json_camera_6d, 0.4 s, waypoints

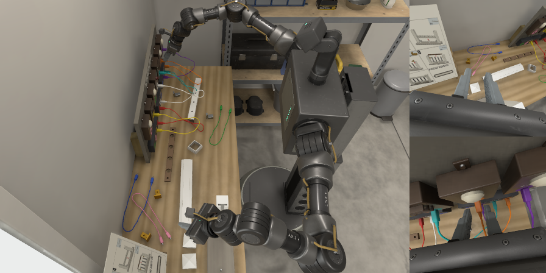R -219 -445 1676, -49 50 71, 2 -81 58, 26. L -60 267 949, -61 13 78, 50 -70 50, 26. Base. Camera 2101, 0 -59 -81
{"right": {"position": [-0.219, -0.445, 1.676], "rotation": [-0.872, -0.304, -0.384, 0.025, -0.811, 0.584], "gripper": 0.026}, "left": {"position": [-0.060, 0.267, 0.949], "rotation": [-0.616, -0.699, -0.363, 0.501, -0.703, 0.504], "gripper": 0.026}, "base": [0.000, 0.000, 0.000]}

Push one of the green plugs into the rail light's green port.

{"right": {"position": [-0.101, -0.398, 1.627], "rotation": [-0.785, -0.597, -0.164, 0.444, -0.727, 0.524], "gripper": 0.026}, "left": {"position": [-0.059, 0.267, 0.949], "rotation": [-0.615, -0.700, -0.364, 0.501, -0.703, 0.505], "gripper": 0.026}, "base": [0.000, 0.000, 0.000]}
